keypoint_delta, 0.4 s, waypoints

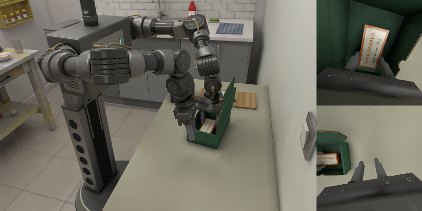R 97 597 738, 21 97 -11, -30 -4 -95, 30. L 202 701 941, 0 100 0, -89 0 46, 54. Base. Camera 734, -3 53 85, 100 5 0

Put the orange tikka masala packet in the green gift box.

R500500500 L500500500491499504509499495 B500500500
